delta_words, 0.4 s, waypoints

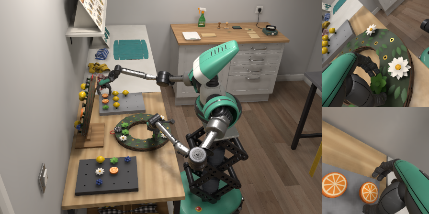R -387 1210 1976, 0 100 0, -99 0 13, 62, tips 15 8 124, 24 85 126, 6 85 126, -10 40 66, -21 39 59. L -5 1218 1506, -1 100 1, 6 1 -100, 41, tips 16 -18 124, 24 -73 125, 7 -74 125, -10 -43 56, -22 -42 51. Base. Camera 1271, 1 56 83, 100 -2 0

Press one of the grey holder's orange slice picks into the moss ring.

R down 13 close 34t500515500i500485500m500486500r500500499l500500500 L down 2 near 1 tipnear 1 close 14t500499500i500500500m500501500r500501500l501500500 B500500500
